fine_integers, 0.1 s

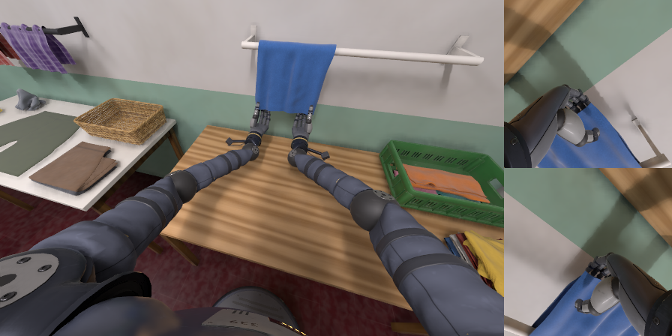R 813 -60 255, 62 -2 79, 79 -2 -62, 60, tips 15 10 124, 21 84 125, 4 85 125, -13 84 121, -28 85 110. L 815 157 243, 61 -2 79, -79 2 61, 48, tips 15 -16 124, 21 -79 125, 4 -79 125, -12 -79 122, -27 -80 109. Base. Head 14 48. Camera 127 19 616, 65 16 -74, 24 -97 0
81262,-6005,25527,-5116,5307,-15352,5964,1490,1024,12432,2123,8441,12535,374,8534,12529,-1282,8443,12131,-2763,8508,10965,81477,15671,24279,5222,5069,14853,4788,1518,-1631,12390,2108,-7896,12539,398,-7941,12518,-1231,-7878,12184,-2749,-8047,10947,0,0,0,2427,8387

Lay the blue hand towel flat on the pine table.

81185,-6020,25505,-5117,5304,-15353,5484,1485,1272,12429,2123,8241,12535,374,8434,12529,-1282,7943,12131,-2763,8108,10965,81474,15670,24282,5222,5069,14853,4331,1518,-2131,12390,2108,-7596,12539,397,-7827,12517,-1231,-7378,12184,-2749,-7547,10947,0,0,4,2403,8388
